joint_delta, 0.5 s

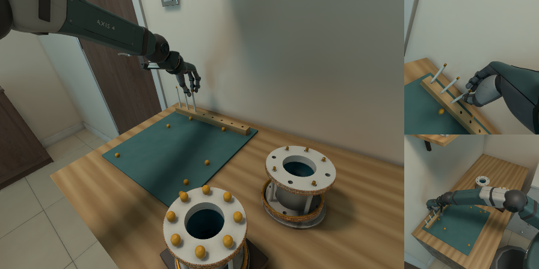R joints -19 57 62 16 0, 788 269 125, 13 5 -99, 93 33 14, 15, tips 15 32 125, 21 61 126, 4 63 126. Torso joints 619. Base. Camera 403 -362 425, 44 70 -57, 79 -61 -13

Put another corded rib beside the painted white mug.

R499501499500501485t500509500i500490500m500489500 B500500500
